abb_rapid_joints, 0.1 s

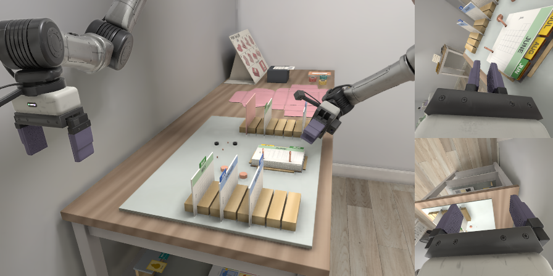R joints 35 15 -25 76 26 -103 20, 580 -222 1005, 0 0 -100, 0 -100 0, 94. L joints 1 43 -108 96 -91 -76 59, 86 170 859, 86 -40 -31, -44 -28 -85, 18. Torso joints 641. Base. Camera 949 199 1224, -85 -34 -40, -34 94 -6
T_ROB_R: MoveAbsJ [34.6,15.0,-24.8,75.9,26.3,-102.6,19.8], vmax, fine, tool0;
T_ROB_R: g_MoveTo 94.0;
T_ROB_L: MoveAbsJ [0.6,43.1,-107.5,96.0,-91.0,-76.5,59.0], vmax, fine, tool0;
T_ROB_L: g_MoveTo 17.6;
Set_torso [641.0];
Set_base [0.0,0.0,0.0];

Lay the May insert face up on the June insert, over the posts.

T_ROB_L: MoveAbsJ [0.8,42.3,-103.9,101.2,-84.2,-75.6,59.9], vmax, fine, tool0;
Set_base [-0.2,0.0,0.0];
